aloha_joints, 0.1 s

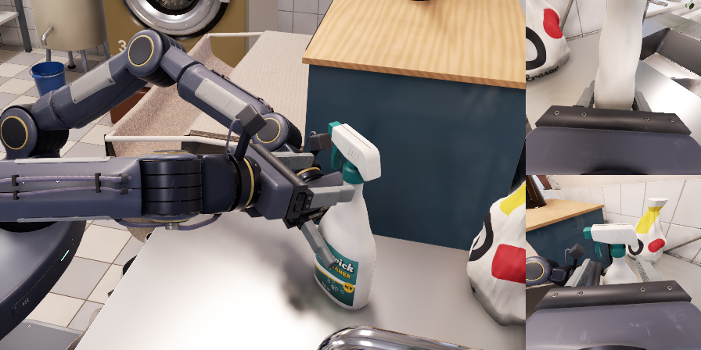R joints 10 39 32 61 21 31 -63, 720 -79 218, 68 69 -26, 71 -70 0, 81. L joints -7 57 20 53 7 22 -48, 761 -57 78, 64 -64 -42, -71 -71 0, 56. Torso joints 370. Camera 798 -726 645, -20 81 -55, 97 25 2
[-0.122, 1.002, 0.353, 0.923, 0.126, 0.392, -0.844, 0.51, 0.182, 0.678, 0.553, 1.067, 0.360, 0.549, -1.093, 0.74, 0.370]

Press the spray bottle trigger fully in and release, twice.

[-0.122, 1.003, 0.351, 0.921, 0.126, 0.393, -0.843, 0.42, 0.178, 0.681, 0.550, 1.062, 0.358, 0.550, -1.091, 0.74, 0.370]
